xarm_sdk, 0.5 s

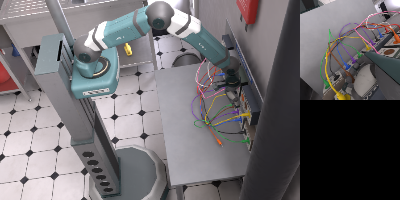R 649 -164 252, 24 -63 -74, -1 76 -65, 1, tips 18 35 106, 18 57 108, 7 45 63. Camera 326 -975 1359, -4 64 -76, 99 -9 -13
arm.set_servo_cartesian([648.9, -163.6, 251.7, -139.0, 10.3, -170.7])
arm.set_gripper_position(9)
arm.move_thumb(18.3, 35.0, 105.8)
arm.move_index(18.4, 57.2, 108.0)
arm.move_middle(6.7, 44.9, 62.5)

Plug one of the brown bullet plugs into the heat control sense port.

arm.set_servo_cartesian([651.2, -162.8, 247.9, -139.0, 10.6, -170.6])
arm.set_gripper_position(0)
arm.move_thumb(17.3, 38.0, 104.8)
arm.move_index(19.4, 53.2, 106.0)
arm.move_middle(6.7, 44.8, 63.5)
